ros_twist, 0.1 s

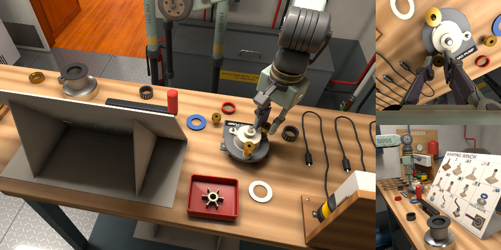R 632 304 93, 0 0 -100, -59 -81 0, 23. Base. Camera 1083 185 587, -63 -10 -77, -18 98 2

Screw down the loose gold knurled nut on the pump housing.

twist: {linear: {x: 0.000, y: 0.000, z: 0.000}, angular: {x: 0.00, y: 0.01, z: -1.99}}
gripper: {position: 0.000}
cmd_vel: {linear: {x: 0.000, y: 0.000}, angular: {z: 0.00}}
